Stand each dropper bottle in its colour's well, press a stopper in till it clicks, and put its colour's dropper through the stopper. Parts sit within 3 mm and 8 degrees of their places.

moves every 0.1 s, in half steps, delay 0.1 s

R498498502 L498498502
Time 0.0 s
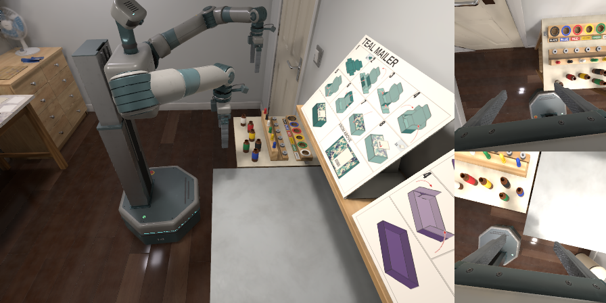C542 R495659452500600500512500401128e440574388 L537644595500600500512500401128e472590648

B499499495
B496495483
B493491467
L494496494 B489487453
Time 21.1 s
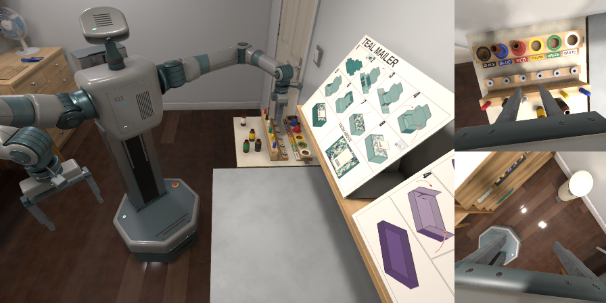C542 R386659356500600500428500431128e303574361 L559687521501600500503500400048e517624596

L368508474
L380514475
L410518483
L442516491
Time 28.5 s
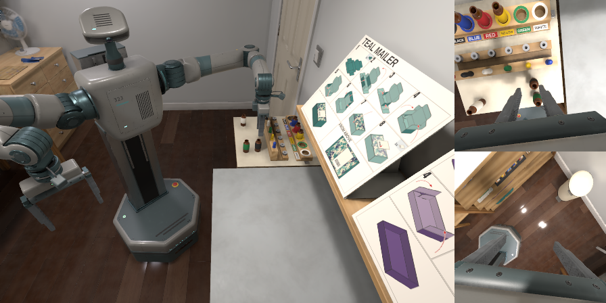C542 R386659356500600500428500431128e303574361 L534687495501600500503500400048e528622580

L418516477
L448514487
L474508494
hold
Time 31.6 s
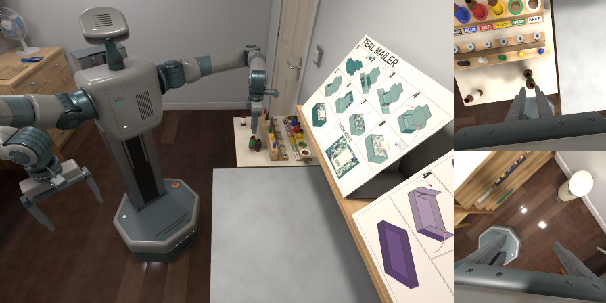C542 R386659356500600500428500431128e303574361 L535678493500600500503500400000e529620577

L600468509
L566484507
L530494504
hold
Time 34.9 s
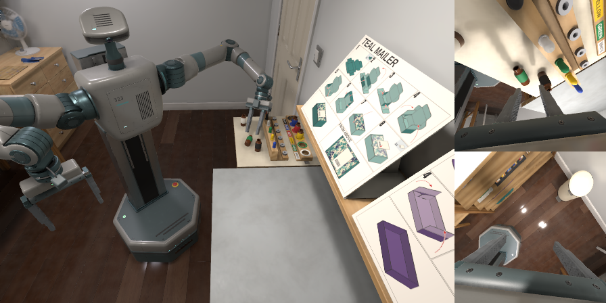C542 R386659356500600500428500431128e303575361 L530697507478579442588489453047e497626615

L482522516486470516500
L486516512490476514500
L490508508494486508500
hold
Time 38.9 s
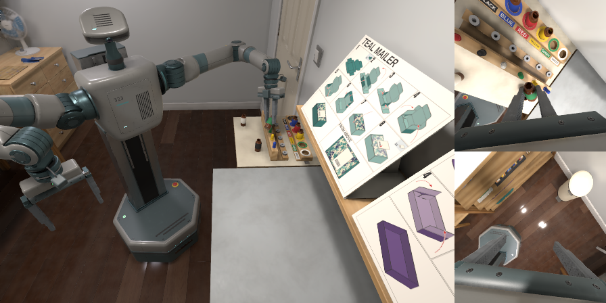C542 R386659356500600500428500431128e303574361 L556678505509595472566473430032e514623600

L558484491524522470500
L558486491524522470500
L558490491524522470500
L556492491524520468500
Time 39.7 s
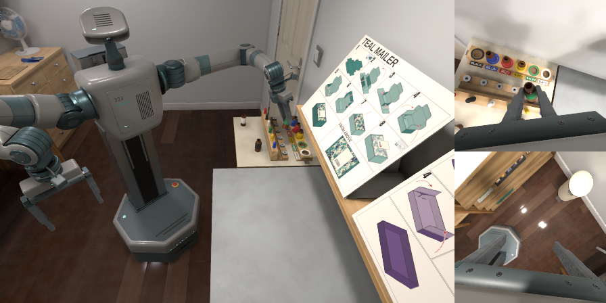C542 R386659356500600500428500431128e303574361 L578675502542590494533478408032e524623586

L558512489526522470500e522502468
L558516487524520470500e520504470
L558526489524520468500e518506476
L556538487524520468500
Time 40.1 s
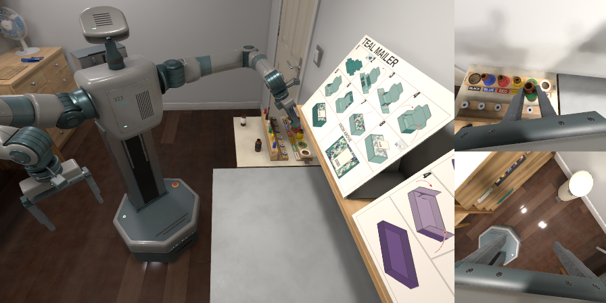C542 R386659356500600500428500431128e303574361 L587678500556583501520487403032e527624581

L554558489522520470500
L548578489520520474500
L534582492514514482500
L518570496508508488500
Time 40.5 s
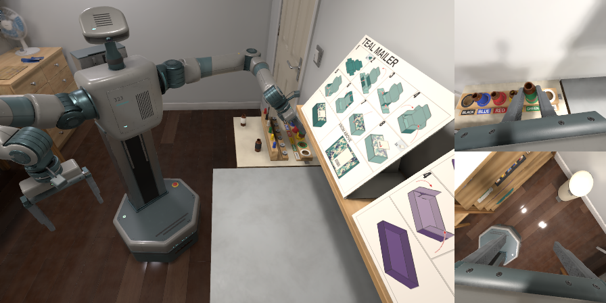C542 R386659356500600500428500431128e303574361 L597689498570572503507498400032e529628577

L504542498
L498518502
hold
L498498502
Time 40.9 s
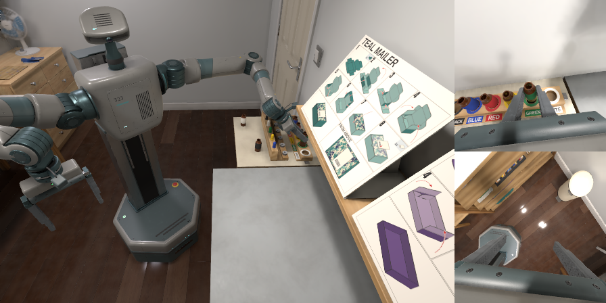C542 R386659356500600500428500431128e303574361 L598697497572569503505500400032e530630576

hold
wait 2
L498500502
L498506504
L498514504
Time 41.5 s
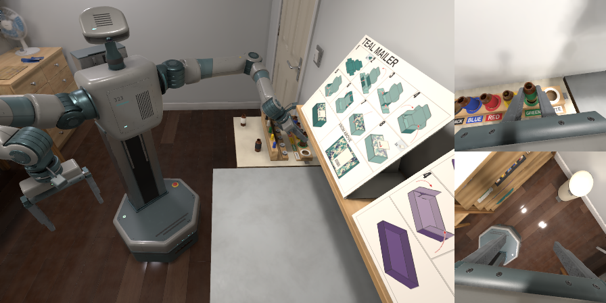C542 R386659356500600500428500431128e303574361 L598697497572569503505500400032e530630576

L498520502
L498524500
L498524500
L498520500
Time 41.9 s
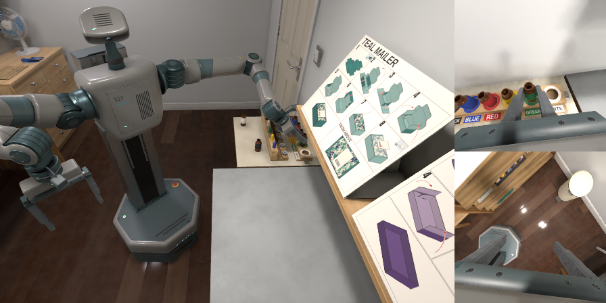C542 R386659356500600500428500431128e303574361 L599701498572569503505500400032e530631575

L498516500
L496510500
hold
L498500500
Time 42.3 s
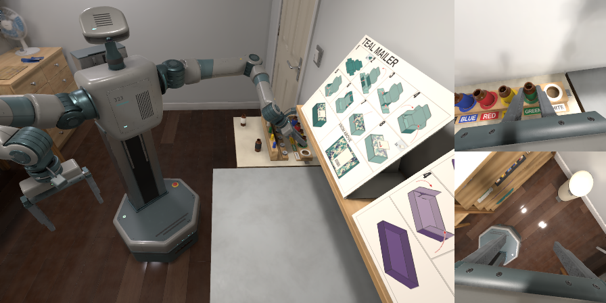C542 R386659356500600500428500431128e303574361 L598704498572569503505500400032e530632574

hold
hold
L498500502
L498500502500500500516
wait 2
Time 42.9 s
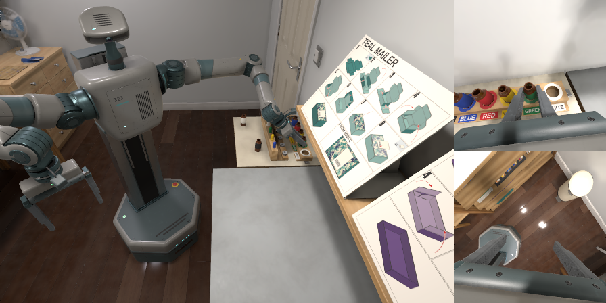C542 R386659356500600500428500431128e303574361 L598704498572569503505500400047e530632574

hold
L498494500
L488480500500500502500
L478462500500500508500
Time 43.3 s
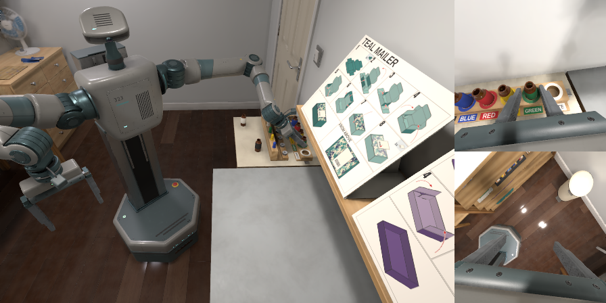C542 R386659356500600500428500431128e303574361 L598704498572569504505500400048e530632575

L456444499498500520500
L438434497498500530500e496466514
L420432495498500538500
L410438495499500542500
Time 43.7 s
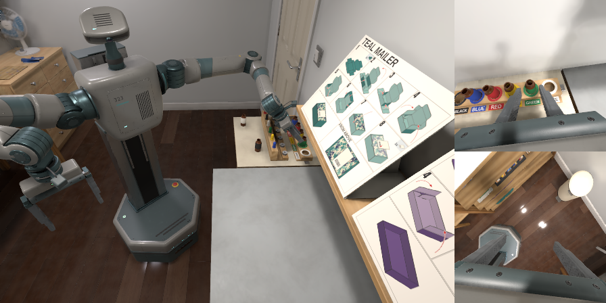C542 R386659356500600500428500431128e303574361 L589694497561579503505500400048e529627577

L402448493499500542500
L396456493499500542500
L390466493499502544500
L386474493499502544500
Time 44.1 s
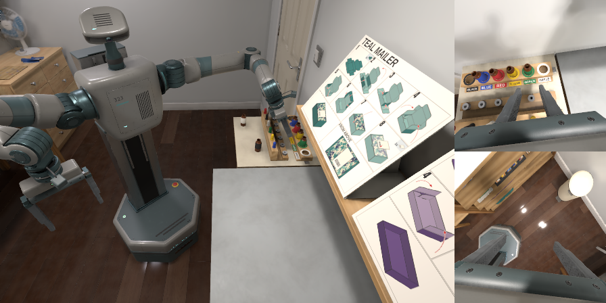C542 R386659356500600500428500431128e303574361 L571686496539592502504500400048e529624578

L384482493499500544500
L382492491499500544500
L382506491499500544500
L388522493499500542500
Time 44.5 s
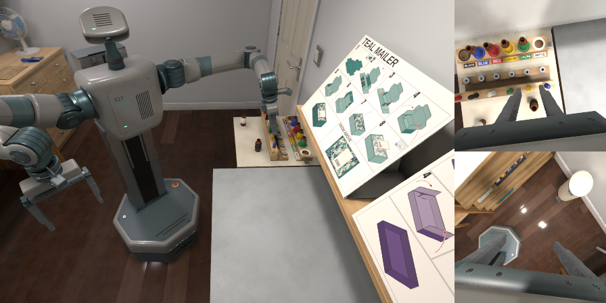C542 R386659356500600500428500431128e303574361 L551684494514599500504500400048e529623578

L410534495500500530500
L436538497500500518500
L466528498
L484514500
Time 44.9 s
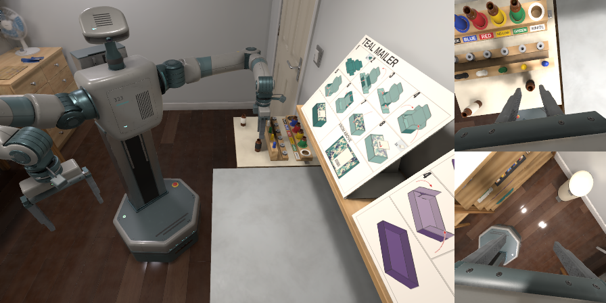C542 R386659356500600500428500431128e303574361 L539690493501600500503500400048e529625578

hold
hold
hold
L496524500e502500500
L496550500e502506498
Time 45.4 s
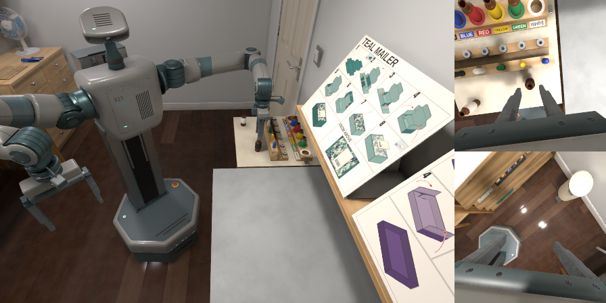C542 R386659356500600500428500431128e303574361 L538691493500600500504500400048e529625578

L496570502e502512496
L498572502e502516496
L498552502
hold
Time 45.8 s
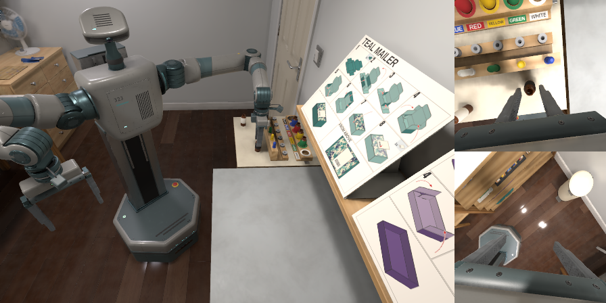C542 R386659356500600500428500431128e303574361 L538703493500600500504500400048e529627577

L498506500
L498500500
hold
L498498500500500500460
L498498502500500500460
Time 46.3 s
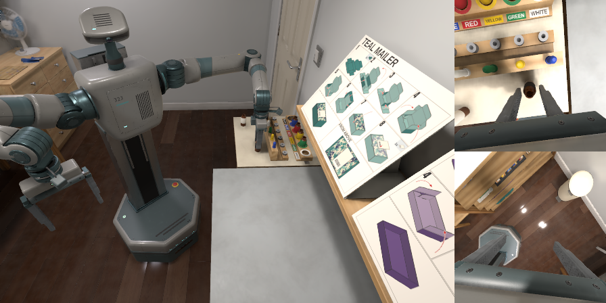C542 R386659356500600500428500431128e303574361 L538704493500600500504500400048e529627577

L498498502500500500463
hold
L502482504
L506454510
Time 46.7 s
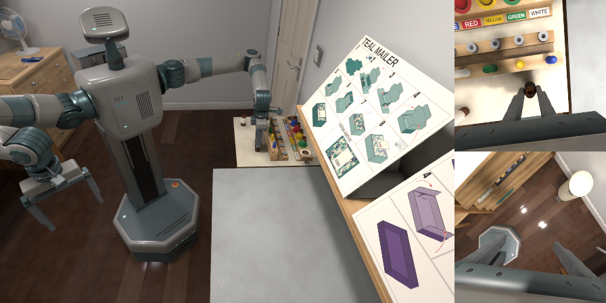C542 R386659356500600500428500431128e303574361 L538704494500600500503500400032e529627577

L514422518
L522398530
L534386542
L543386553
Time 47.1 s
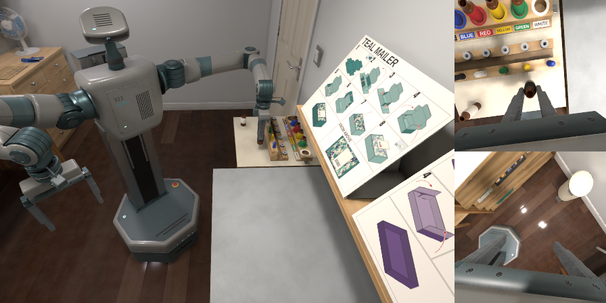C542 R386659356500600500428500431128e303574361 L542688498500600500503500400033e527624582

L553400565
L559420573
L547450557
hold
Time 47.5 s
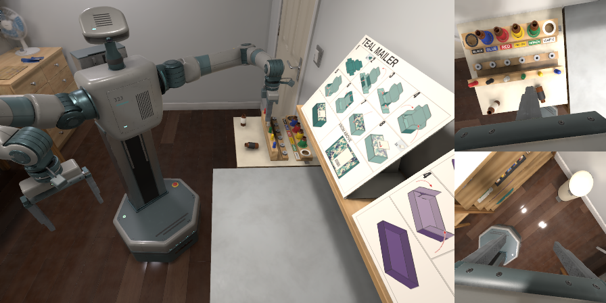C542 R386659356500600500428500431128e303574361 L552674509500600500504500400000e523622588

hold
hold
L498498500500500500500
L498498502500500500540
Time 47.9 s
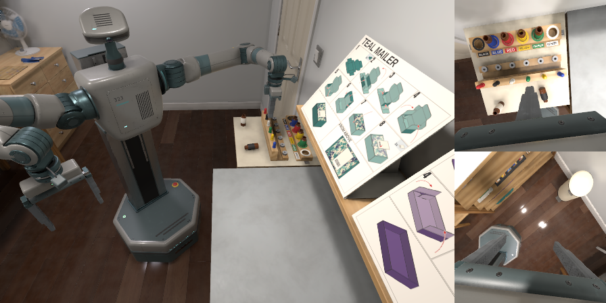C542 R386659356500600500428500431128e303574361 L553673510500600500503500400000e523622588

L488504496500498496540
L474512486500498492540
L458530473502494482511
L446550465504490472500
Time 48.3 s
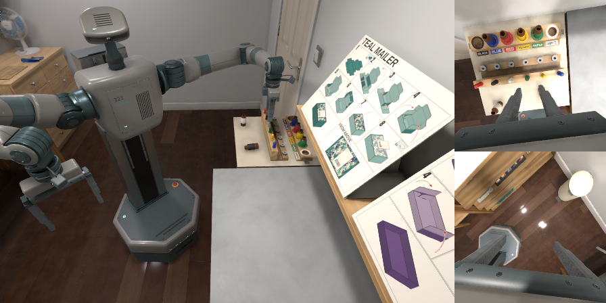C542 R386659356500600500428500431128e303574361 L549675508504600501505500400047e523622588

L440568461506486462500
L440580463505484458500
L446584465503484458500
L450588467503484458500
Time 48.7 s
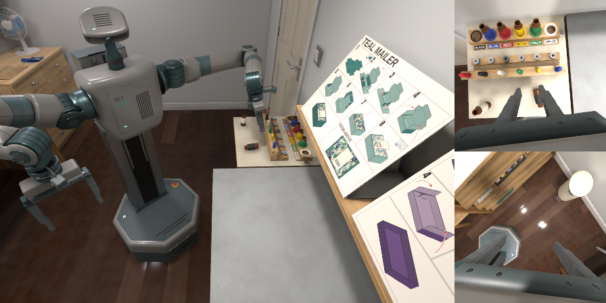C542 R386659356500600500428500431128e303574361 L539689501528596506514502401047e526625582

L458580471502488464500
L464568476502492474500
L476544486e519524450
L486524494e510510474
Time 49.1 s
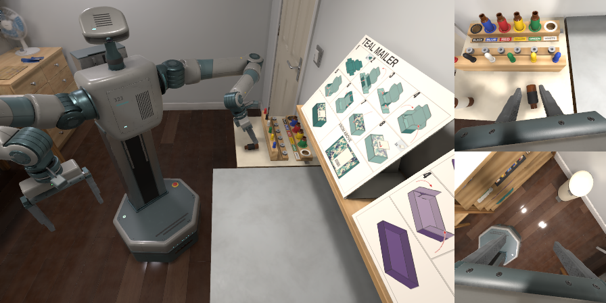C542 R386659356500600500428500431128e303574361 L533701497544589509520500402047e532632570

Le504498492
L498500502500498500500
hold
hold
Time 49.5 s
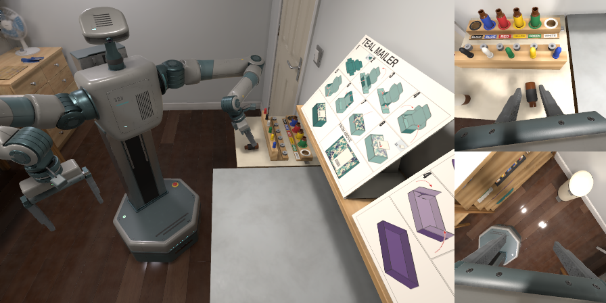C542 R386659356500600500428500431128e303575361 L532703497545589510521500402047e533631568

hold
L498500500
L492512500
L486526498
L482538498
